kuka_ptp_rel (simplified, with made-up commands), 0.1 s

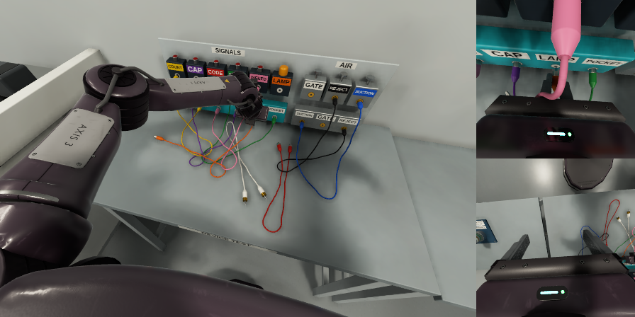R joints 12 146 5 111 -84 58 111, 344 -385 381, 0 0 -100, 0 100 0, 110. L joints 91 17 -112 62 -43 -18 -46, 743 103 59, 64 -1 -77, -1 -100 0, 13. Torso joints 740. Base. Head 14 52. Camera 129 17 584, 60 15 -79, 24 -97 0

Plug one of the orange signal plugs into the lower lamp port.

R: PTP_REL {A1 -0.06, A2 0.00, A3 -0.01, A4 -0.04, A5 0.02, A6 -0.01, A7 -0.01}
L: PTP_REL {A1 -0.24, A2 -0.68, A3 -0.01, A4 -1.57, A5 0.20, A6 0.68, A7 -0.55}
L: GRIP(0.0)
